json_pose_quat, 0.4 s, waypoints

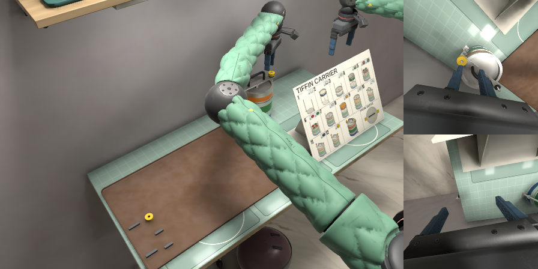R 732 -520 240, 0 0 -100, 1 100 0, 110. L 848 -216 238, 0 1 -100, -38 93 1, 35. Base. Camera 66 690 946, 61 -42 -67, -62 -78 -8
{"right": {"position": [0.732, -0.520, 0.240], "rotation": [0.002, -0.004, -1.000, -0.001], "gripper": 0.110}, "left": {"position": [0.848, -0.216, 0.238], "rotation": [0.001, -0.193, 0.981, 0.003], "gripper": 0.035}, "base": [0.000, 0.000, 0.000]}

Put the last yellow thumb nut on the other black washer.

{"right": {"position": [0.732, -0.519, 0.241]}, "left": {"position": [0.819, -0.078, 0.235], "rotation": [-0.001, -0.410, 0.912, 0.000], "gripper": 0.042}}
